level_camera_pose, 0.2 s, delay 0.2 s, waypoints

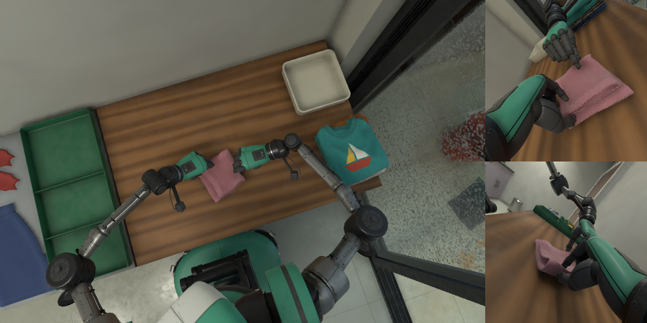R -16 1129 158, -53 83 -18, -79 -56 -25, 1, tips 17 33 124, 16 54 125, 7 45 63, -10 43 56, -22 42 51. L -131 1135 160, 16 98 9, -83 19 -53, 17, tips 15 -25 124, 15 -70 125, 7 -43 75, -10 -40 66, -21 -39 60. Base. Camera 1164, 0 99 17, 100 0 0
R496782290447583482421444475001t500500500i500500500m500500500r500500500l500500500 L467784290516598509417519447017t500500500i500500500m500500500r500500500l500500500 B500500500

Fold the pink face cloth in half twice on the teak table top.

R496782290448584482420445475000t500514496i502485494l501499501 L468784290519598511418522448012t500497500i500504500m500500499l500499499 B500499500
